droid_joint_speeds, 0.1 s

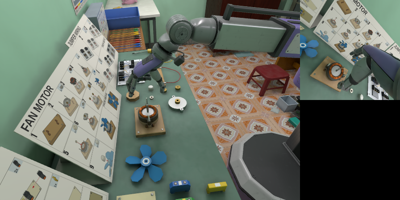R joints -1 100 180 0 -63 0, 812 26 149, 0 -1 -100, 100 1 0, 93, tips 16 -8 122, 24 102 120, 6 102 123, -8 32 79, -18 32 71. Torso joints 532. Base. Camera 816 528 538, -2 -76 -65, -99 9 -7

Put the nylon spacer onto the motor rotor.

[0.06, 0.03, 0.000, 0.06, -0.03, -0.11, 0.18, -0.001, 0.034, 0.001, 0.002, -0.036, 0.009, 0.000, -0.027, 0.001, 0.000, 0.000, 0.000, 0.000, 0.000, 0.000, 0.000, 0.000, 0.000, 0.00]
